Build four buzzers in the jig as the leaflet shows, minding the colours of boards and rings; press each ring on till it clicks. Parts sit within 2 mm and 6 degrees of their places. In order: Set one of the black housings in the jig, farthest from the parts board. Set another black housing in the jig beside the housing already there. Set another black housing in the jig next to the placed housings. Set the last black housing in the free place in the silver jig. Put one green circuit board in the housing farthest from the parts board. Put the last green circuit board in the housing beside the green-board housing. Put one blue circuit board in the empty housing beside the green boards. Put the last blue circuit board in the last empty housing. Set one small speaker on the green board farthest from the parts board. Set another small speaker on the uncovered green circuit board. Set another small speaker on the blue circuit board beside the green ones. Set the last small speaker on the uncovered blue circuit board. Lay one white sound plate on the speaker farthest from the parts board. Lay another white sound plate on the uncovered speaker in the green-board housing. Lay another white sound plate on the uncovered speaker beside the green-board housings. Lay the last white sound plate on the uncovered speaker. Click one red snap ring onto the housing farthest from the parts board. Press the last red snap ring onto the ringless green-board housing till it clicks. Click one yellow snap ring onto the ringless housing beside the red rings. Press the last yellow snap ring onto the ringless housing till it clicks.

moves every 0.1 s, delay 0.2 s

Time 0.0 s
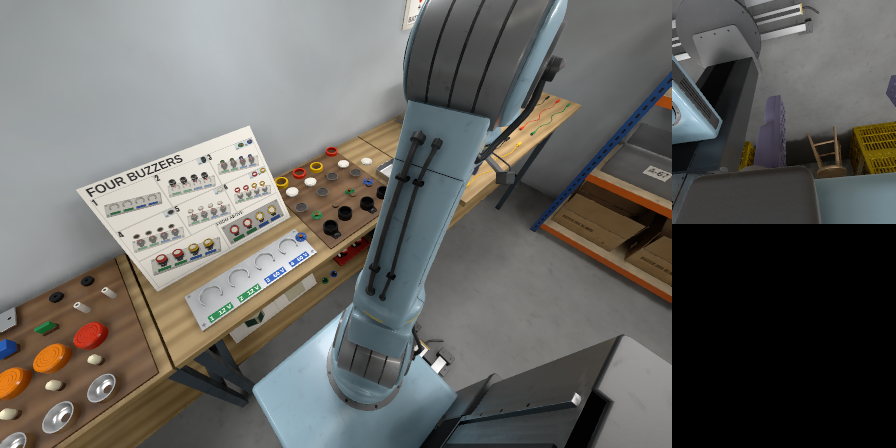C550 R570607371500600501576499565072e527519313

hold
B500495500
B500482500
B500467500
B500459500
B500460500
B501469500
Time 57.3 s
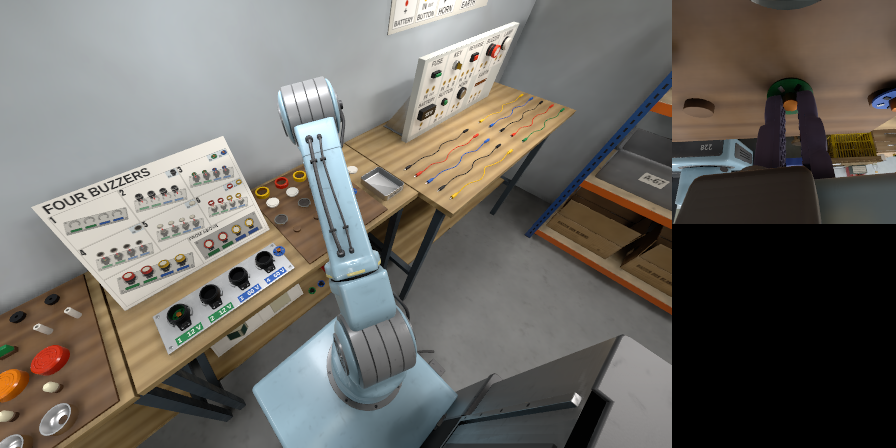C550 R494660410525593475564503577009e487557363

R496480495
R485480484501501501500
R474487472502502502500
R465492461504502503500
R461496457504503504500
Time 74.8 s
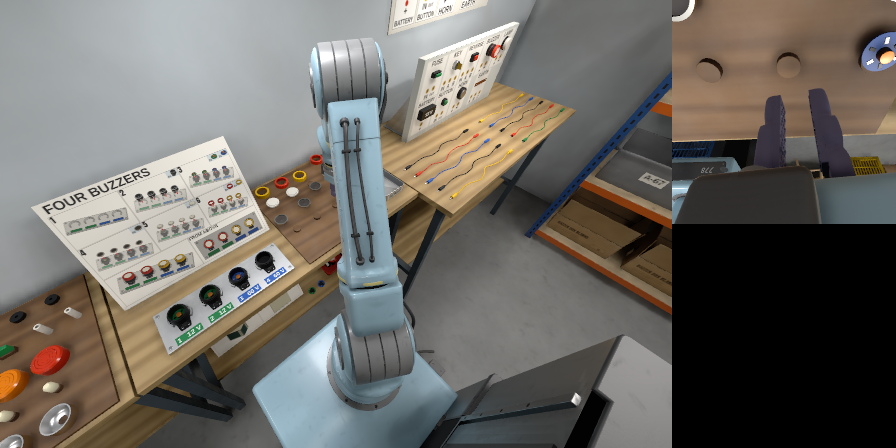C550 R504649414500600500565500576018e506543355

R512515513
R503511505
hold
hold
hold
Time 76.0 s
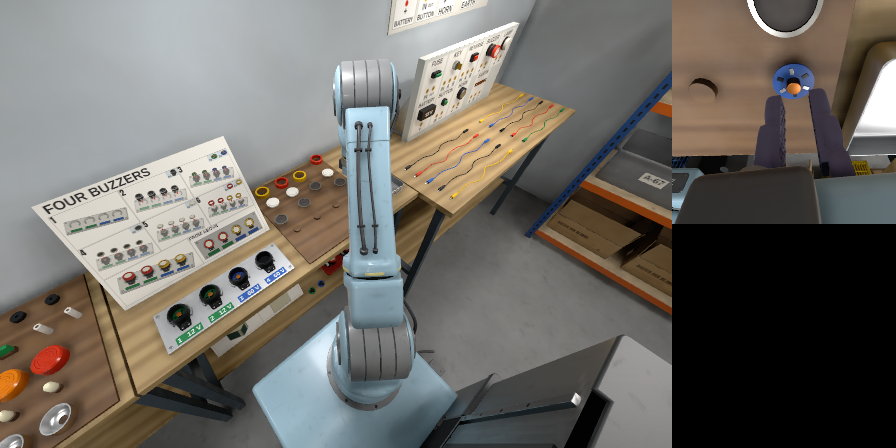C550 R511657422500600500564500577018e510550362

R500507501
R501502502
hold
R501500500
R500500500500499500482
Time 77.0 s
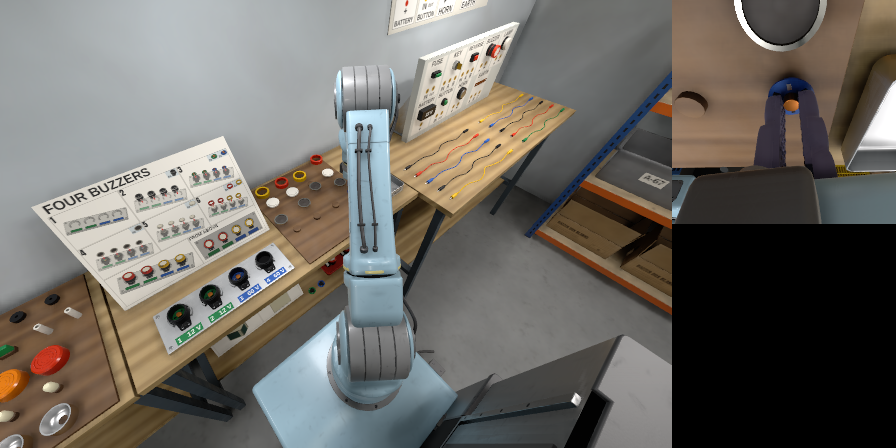C550 R512659423500600500563500577010e510552364

hold
hold
R498489498
R495479494
R483480481500502500500
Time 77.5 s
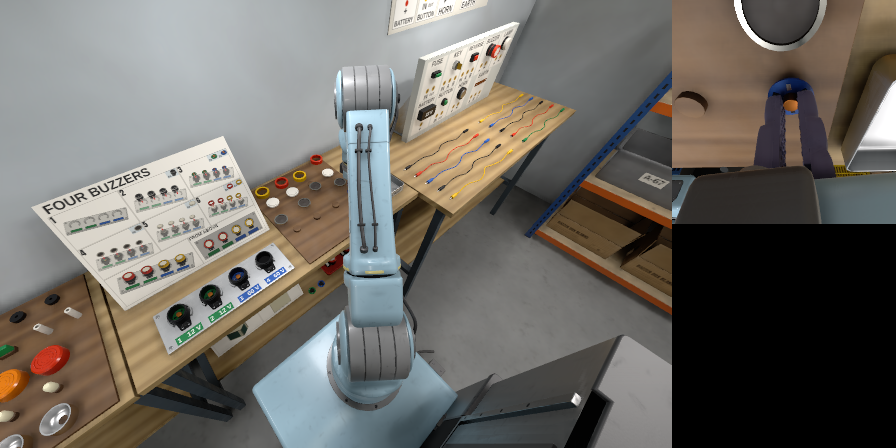C550 R511658422500600500563500577010e510551362

R470488468500503499500
R461493458500503499500
R459496454499503500500
R456498452499503500500
R457498453500503500500
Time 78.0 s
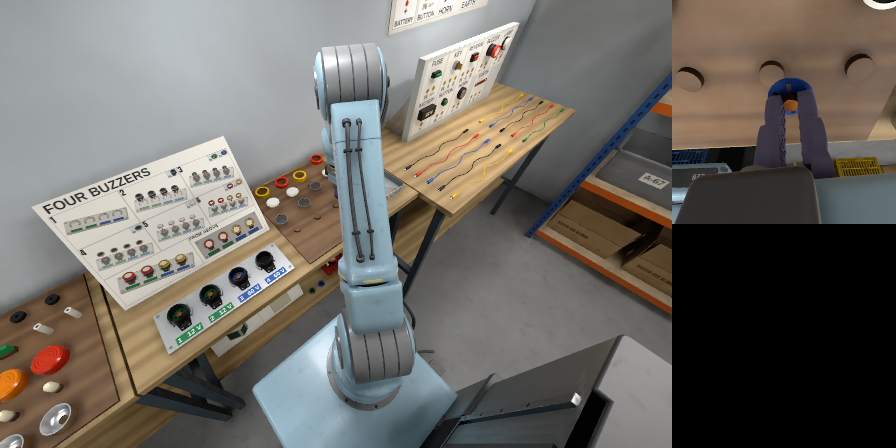C550 R493651402500600500567500574010e500539350

R457498452500503500500
R458498453499503500500
R456498452499503500500
R457497453500503500500e473491469
R457498453500503500500
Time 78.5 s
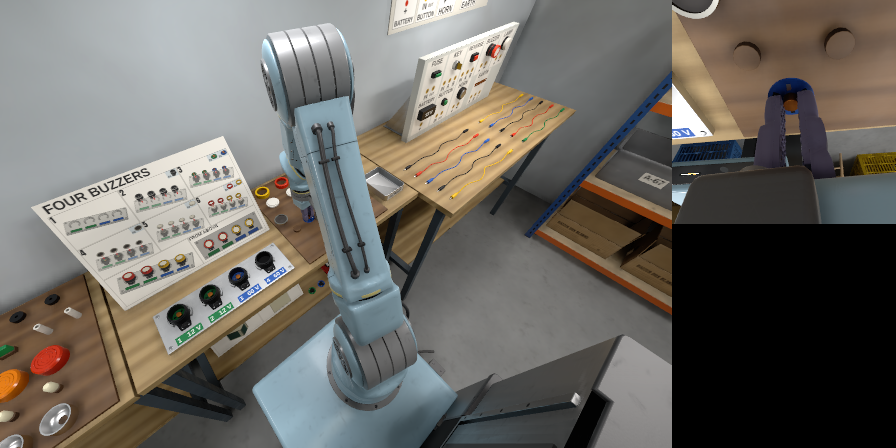C550 R469650376500600500572500570010e487532335

R457498453500503500500
R459499456500504500500
R465501462500503500500
R476508474
R489514487
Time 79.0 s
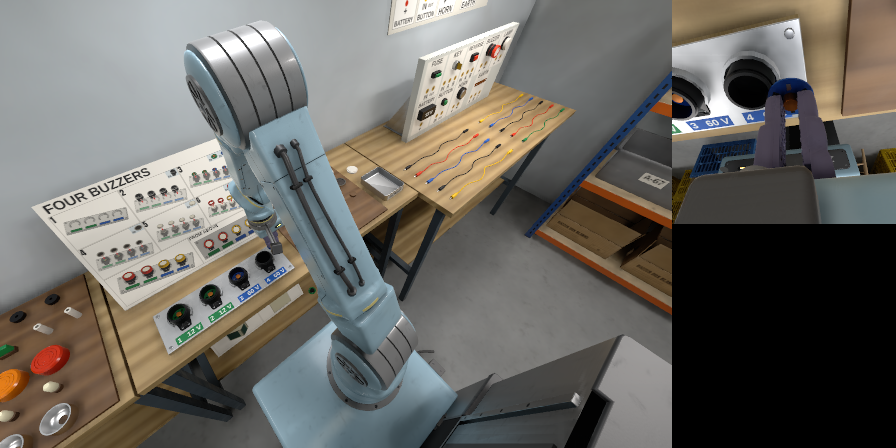C550 R449649354500600501576499566010e474529319

R496511496
hold
hold
hold
hold
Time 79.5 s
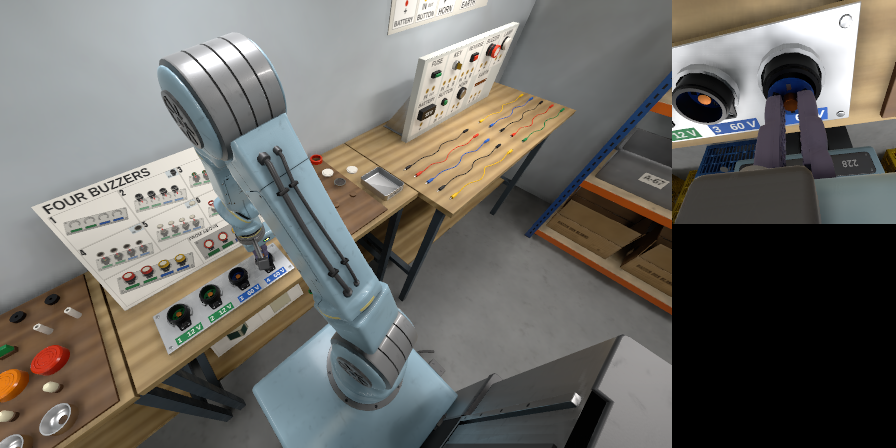C550 R446653351500600500576500565010e470531319

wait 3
R501501500
R501502500
R500503500
R500503500
R500503500
R500503500
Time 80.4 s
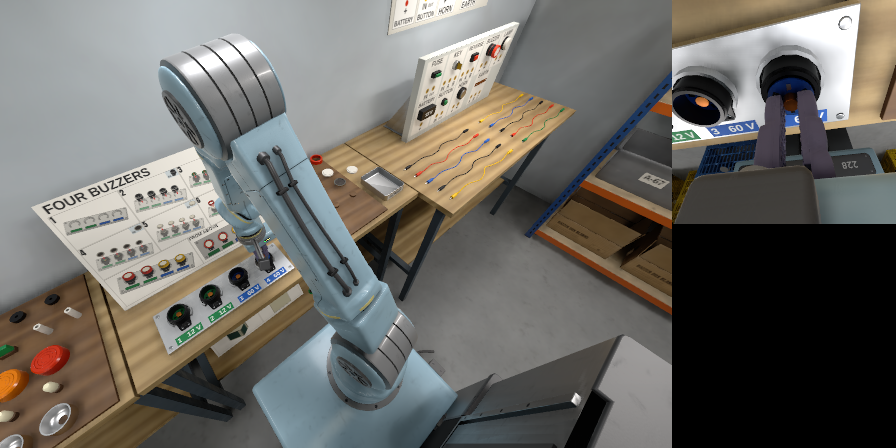C550 R446655351500600500576500566010e470532320

R500504500
R500505500
R500505500500501500500
R500505500
R500505500
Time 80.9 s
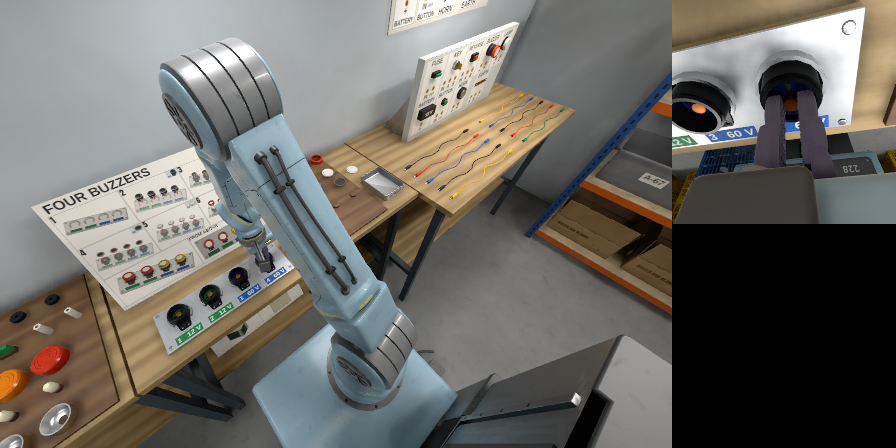C550 R446657351500600500576500565010e469533321

R500505500
R500505500
R500504500
hold
hold
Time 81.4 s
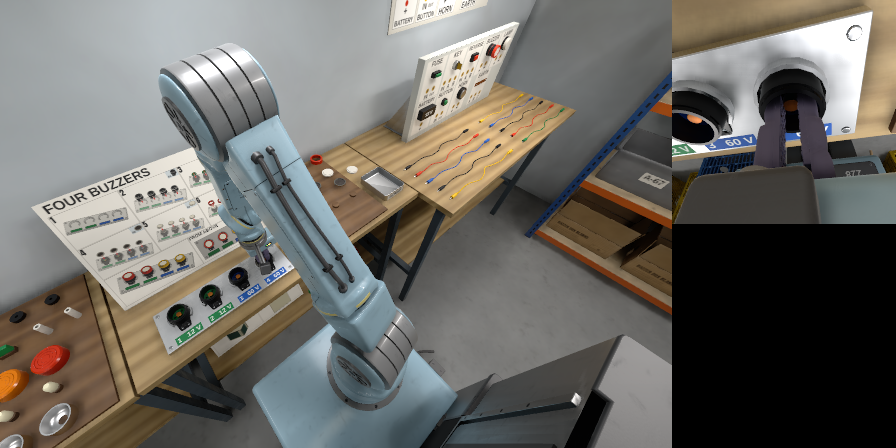C550 R446660351500600500576500565010e467534323

hold
R500501499
R500501499500500500510
R499500500500500500503
hold
R500500500
hold
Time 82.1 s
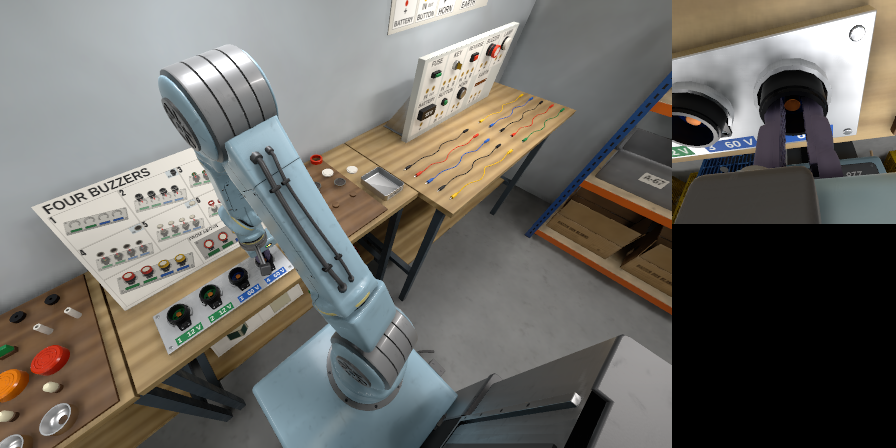C550 R446660350500600500576500565013e467535323

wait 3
R500490500
R500479501
R501471504
R502470511500498500500
R504481524499490500500
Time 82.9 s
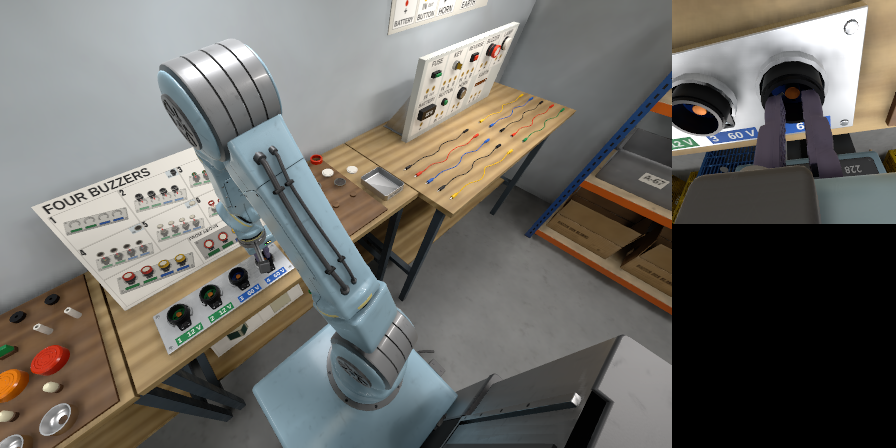C550 R446652351500600500576500565013e471530319

R507495537499481500536
R508505547500477500500
R509507552500476500500
R509508550500477501500
R508509541500480501500
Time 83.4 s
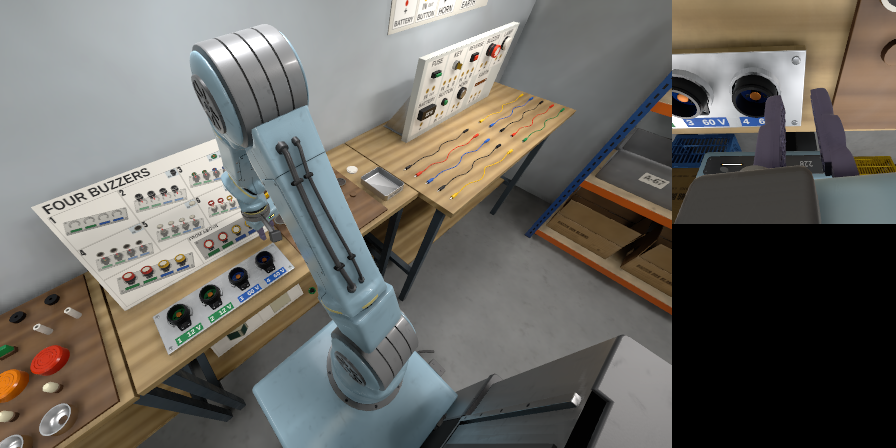C550 R450648372501600500551500586039e477533330

R505512524500488500500
R501515511
R500510503
hold
R500500500
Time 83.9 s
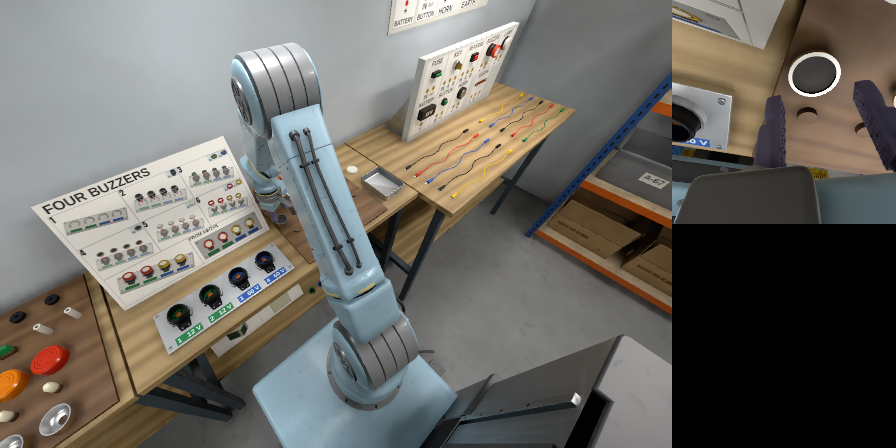C550 R452654384500600499533500594049e479539341

hold
hold
hold
R500505500
R501510501
R501512501
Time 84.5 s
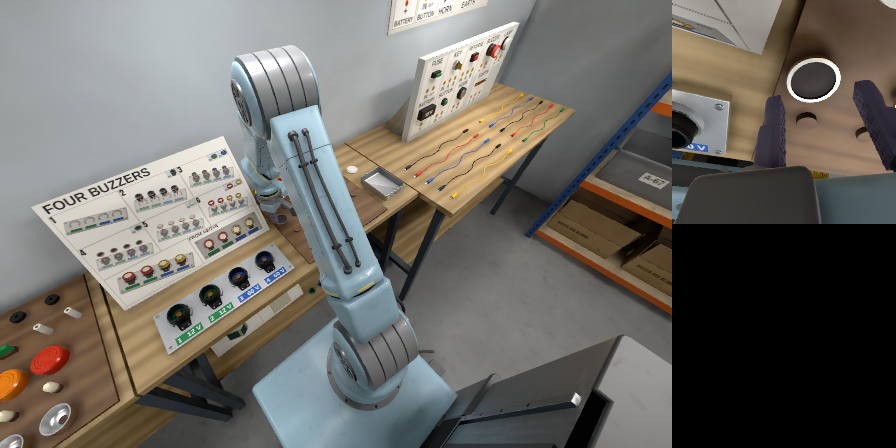C550 R452656384500600500533500594049e478540342

R500511500
R500507501
R501502502
hold
hold
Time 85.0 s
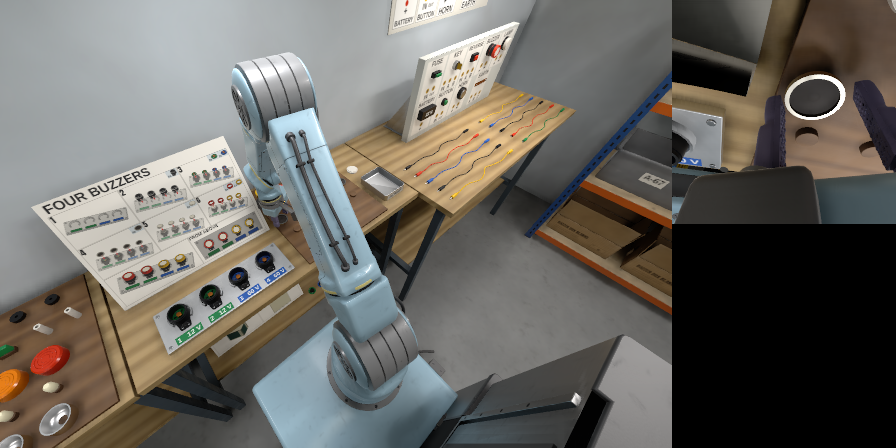C550 R453660385500600500533500594049e477542344

R500500500500500500488
hold
hold
hold
R500500500500500500493
hold
